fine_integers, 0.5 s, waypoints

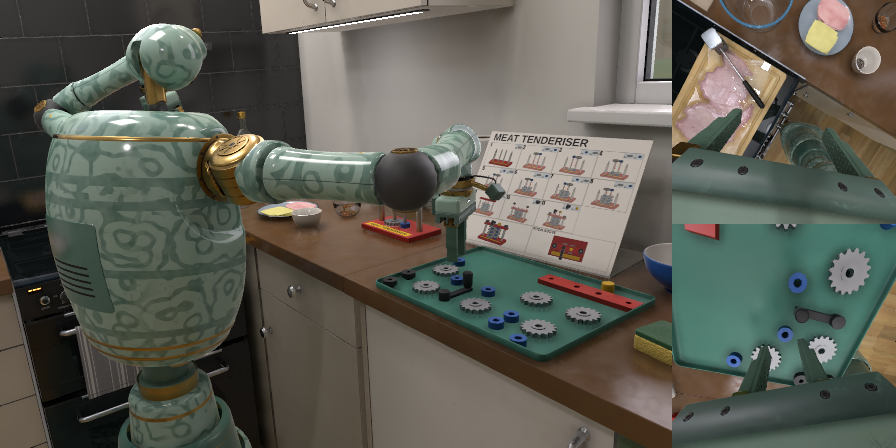R 378 -491 70, 0 0 -100, -99 -15 0, 38. L 336 330 284, 29 0 -96, 0 -100 0, 110. Base. Camera -595 -989 446, 74 61 -27, 62 -78 -6
37840,-49089,6980,-23850,20438,46,3753,33557,32992,28421,31049,1,4663,11000,0,0,0

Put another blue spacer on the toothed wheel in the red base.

37721,-49241,1963,-23890,20474,29,3753,33593,33011,28407,31055,2,4663,11000,10,11,-1
